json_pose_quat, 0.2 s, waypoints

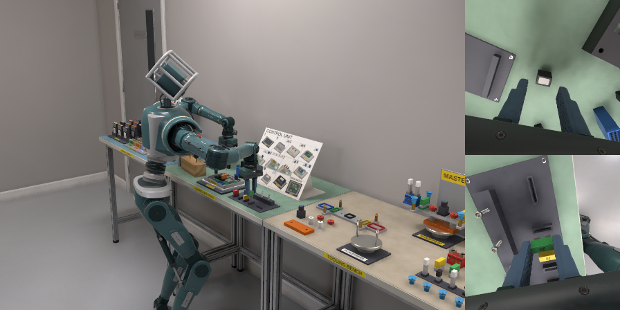R 344 -329 67, 1 -1 -100, -95 -31 0, 28. L 416 239 64, 0 0 -100, 49 -87 0, 39. Base. Camera -420 -2356 880, 30 91 -28, 95 -32 0
{"right": {"position": [0.344, -0.329, 0.067], "rotation": [0.000, 0.810, -0.586, 0.004], "gripper": 0.028}, "left": {"position": [0.416, 0.239, 0.064], "rotation": [0.001, -0.967, -0.254, 0.002], "gripper": 0.039}, "base": [0.000, 0.000, 0.000]}

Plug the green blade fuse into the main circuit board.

{"right": {"position": [0.339, -0.287, 0.089], "rotation": [0.001, 0.810, -0.586, 0.002], "gripper": 0.020}}
